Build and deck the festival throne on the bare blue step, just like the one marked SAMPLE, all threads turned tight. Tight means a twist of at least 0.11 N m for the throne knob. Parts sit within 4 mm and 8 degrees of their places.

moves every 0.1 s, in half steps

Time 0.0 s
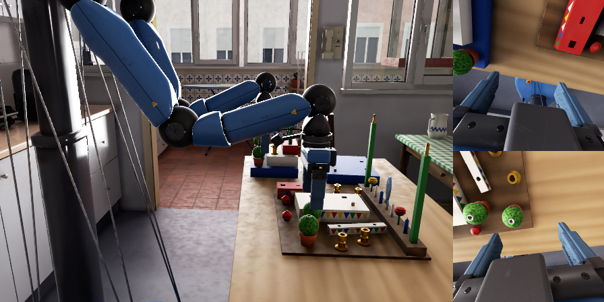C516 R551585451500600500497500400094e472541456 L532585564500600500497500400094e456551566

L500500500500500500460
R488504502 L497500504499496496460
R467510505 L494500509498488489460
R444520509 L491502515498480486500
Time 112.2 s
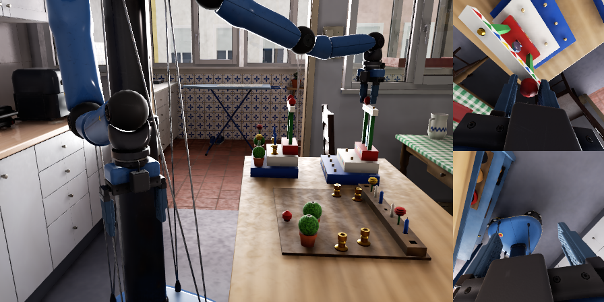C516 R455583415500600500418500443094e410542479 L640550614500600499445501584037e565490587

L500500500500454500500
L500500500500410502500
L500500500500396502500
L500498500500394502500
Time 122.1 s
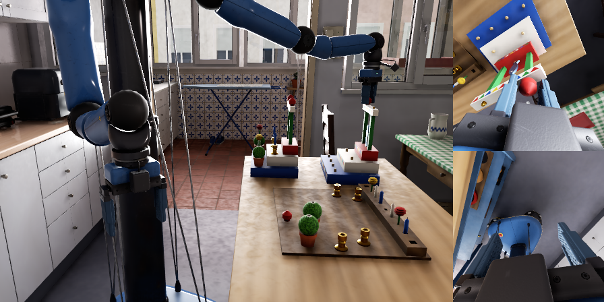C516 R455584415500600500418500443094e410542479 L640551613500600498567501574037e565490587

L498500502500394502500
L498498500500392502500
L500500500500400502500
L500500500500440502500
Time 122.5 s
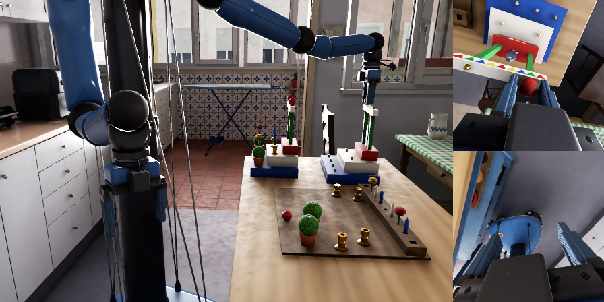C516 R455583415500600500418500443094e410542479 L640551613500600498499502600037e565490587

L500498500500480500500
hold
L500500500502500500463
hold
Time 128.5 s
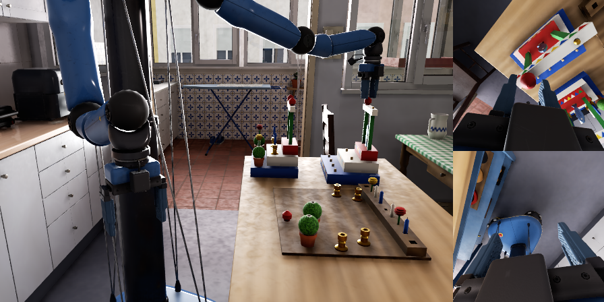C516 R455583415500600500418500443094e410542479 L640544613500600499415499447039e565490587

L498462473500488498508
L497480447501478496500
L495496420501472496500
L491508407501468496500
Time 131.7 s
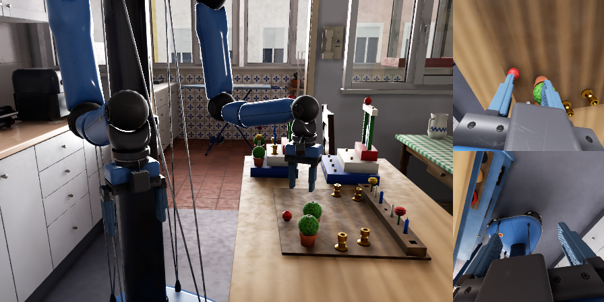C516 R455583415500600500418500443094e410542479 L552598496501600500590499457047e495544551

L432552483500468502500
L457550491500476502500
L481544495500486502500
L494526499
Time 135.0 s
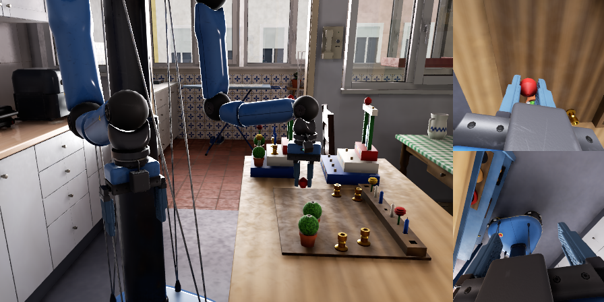C516 R455583415500600500418500443094e410542479 L557598508502600498596497473027e491545555

L563446561499496494500
L565448561501498494500
L565450563501498492500
L567452564499496492500
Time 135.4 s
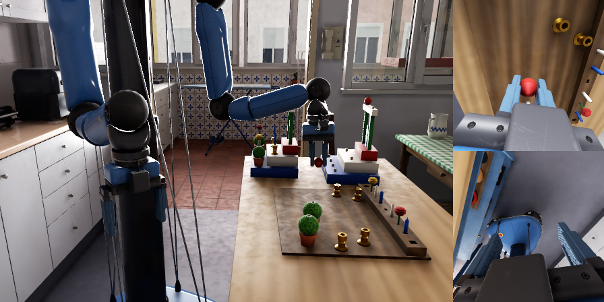C516 R455583415500600500418500443094e410542479 L571586522507600497597493476027e496544555

L567452564499496492500
L566452566501498492500
L566454566502496490500
L564454565502496490500
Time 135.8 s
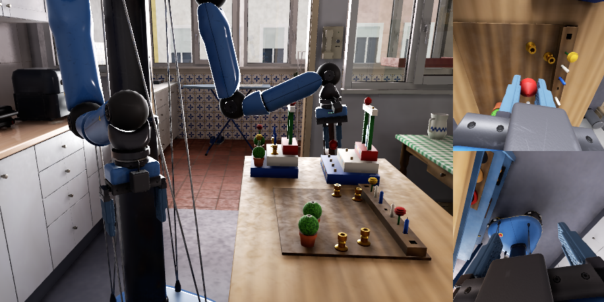C516 R455583415500600500418500443094e410542479 L588574538514599497597485479027e506543555

L564454565503498492500
L566454566503496492500
L566456566503496492500
L566456566503496492500
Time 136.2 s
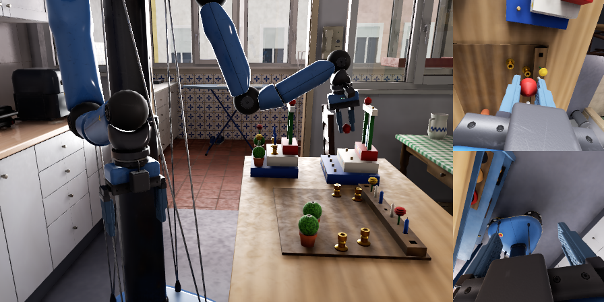C516 R455583415500600500418500443094e410542479 L603564553520598499596480481027e518539557

L566456568503496494500
L566456568503498496500
L566458568504498499500
L564458567504496503500
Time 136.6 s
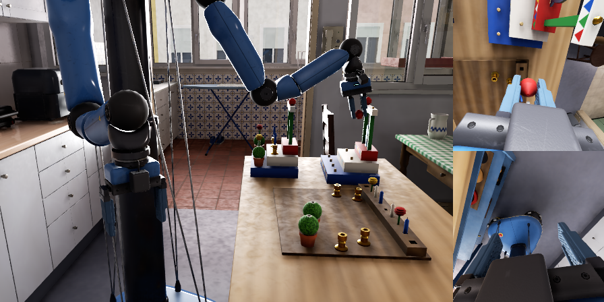C516 R455583415500600500418500443094e410542479 L618555568522598501596478482027e533532562

L562460567500496512500
L560462567499496520500
L556468564498498522500
L551476557498498522500
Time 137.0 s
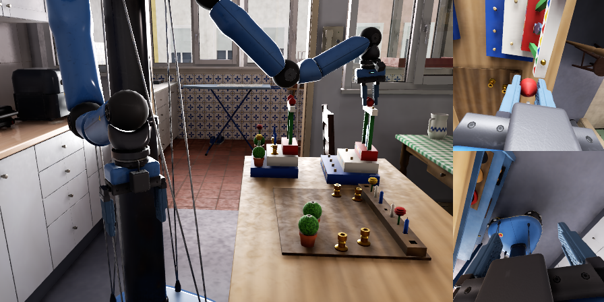C516 R455583415500600500418500443094e410542479 L629547581511599501598489485027e552516570

L534492538497498516500
L517506519499498508500
L505510507
L500502502500500500500
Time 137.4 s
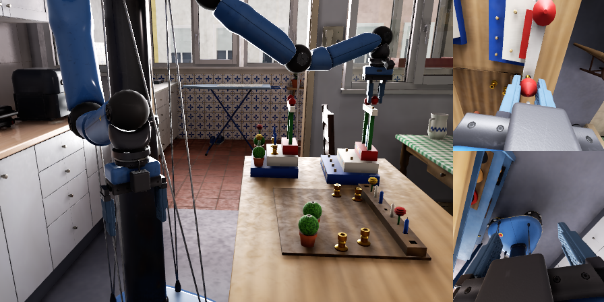C516 R455583415500600500418500443094e410542479 L636547589500600500599500486027e560506573

hold
hold
L500506500498500502500
L500510500
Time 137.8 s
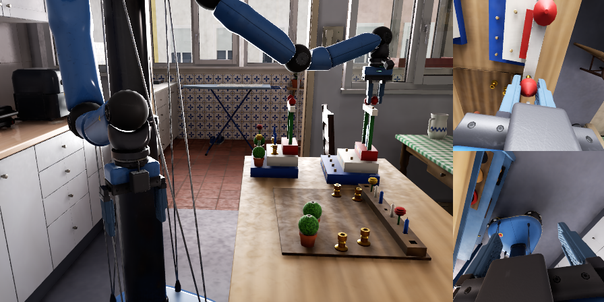C516 R455584415500600500418500443094e410542479 L636547589500600500599500486027e560505574

L500514500
L498516500
L498510500
hold
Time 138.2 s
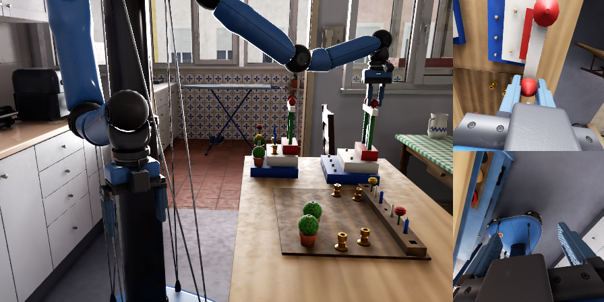C516 R455583415500600500418500443094e410542479 L636550589500600499599500486027e559506574

hold
hold
L500506500498546502500
L500506500498592500500
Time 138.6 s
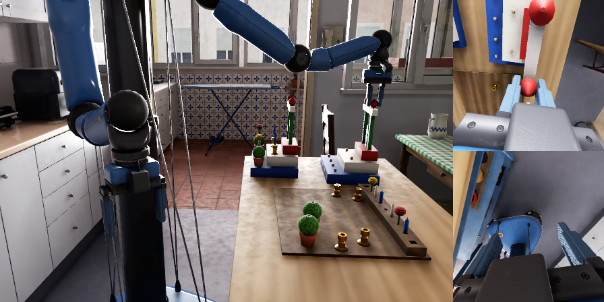C516 R455584415500600500418500443094e410542479 L636550589500600498596500472027e560506574

L500506500500608498500
L500506500500610498500
L500506500498608500500
L500506500498608500500
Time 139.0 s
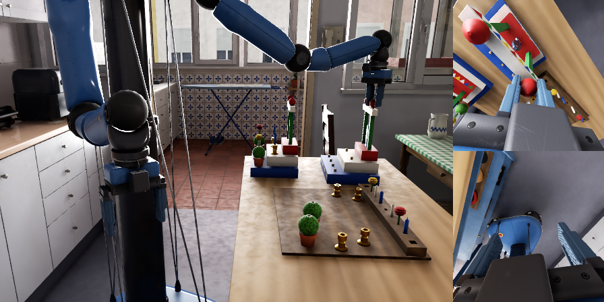C516 R455584415500600500418500443094e410542479 L636550589499600499545499411027e560505574

L500506500498608498500
L500506500498610498500
L500506500498610500500
L500504498498608500500
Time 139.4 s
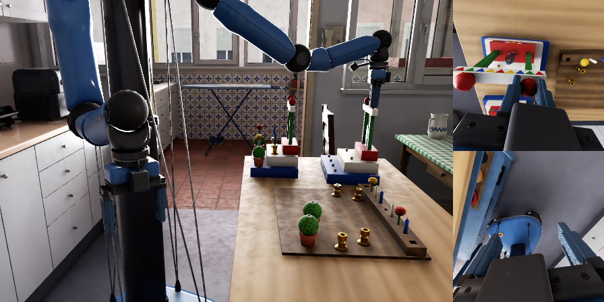C516 R455583415500600500418500443094e410542479 L636550589499600499465499406027e560506574

L500504498498608498500
L500504500498610498500
L500504500500610500500
L500504500500608500500
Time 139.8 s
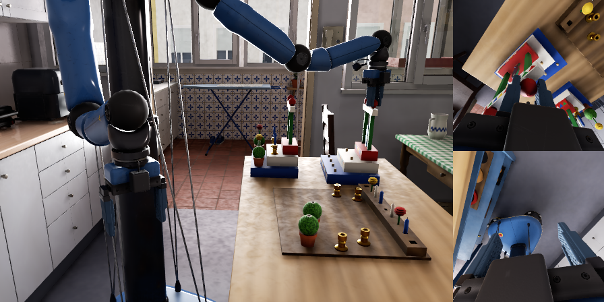C516 R455583415500600500418500443094e410542479 L636550589499600499407499463027e560506574

L500504500498608498500
L500504500498610498500
L500504500500610498500
L500504500500608498500
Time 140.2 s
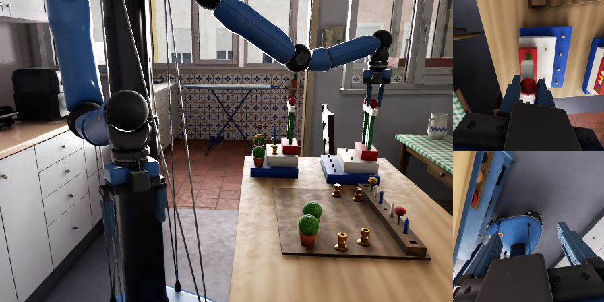C516 R455583415500600500418500443094e410542479 L636550589499600499410500543027e560506574

L500504498498608498500
L500504498498602498510
L500504498498564500509
L500504500498522500500
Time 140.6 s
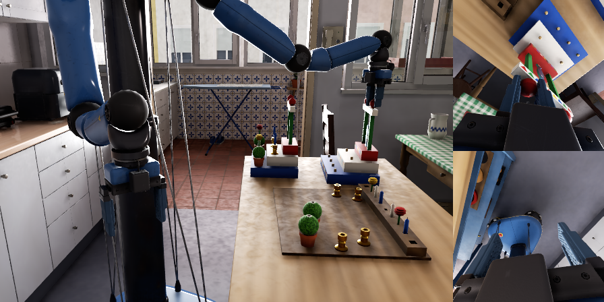C516 R455583415500600500418500443094e410542479 L636550589499600499454500589027e560506574

hold
hold
hold
hold
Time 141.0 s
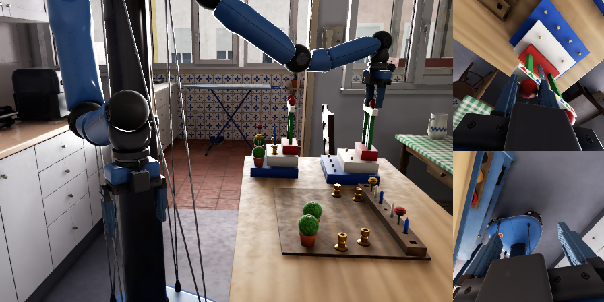C516 R455583415500600500418500443094e410542479 L636550589499600498458501591036e559506574

hold
L500500500
L500500500500494500500
L500500500500456500500
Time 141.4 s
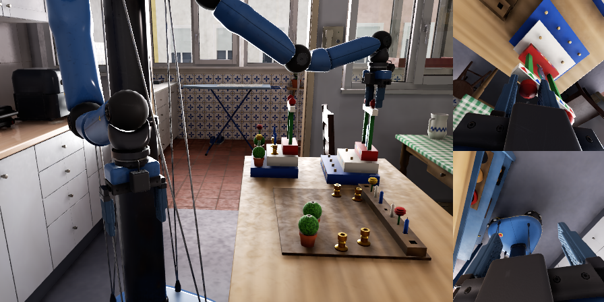C516 R455583415500600500418500443094e410542479 L636550589499600498457501590036e559506574

L500500500502414502500
L500498500502396502500
L500498500502394500500
L498500500500394500500
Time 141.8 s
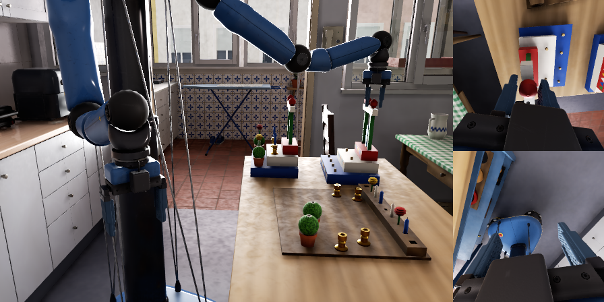C516 R455583415500600500418500443094e410542479 L636550589500600499404500528036e559506574

L500498500500392502500
L500498500500392502500
L500500500502394502500
L500500500502394502500
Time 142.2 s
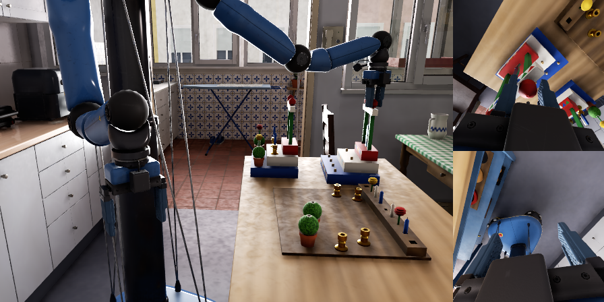C516 R455583415500600500418500443094e410542479 L636550589499600499414499449036e559506574

L500498500500394502500
L498498500500394502500
L498498500502394502500
L500500500502392502500
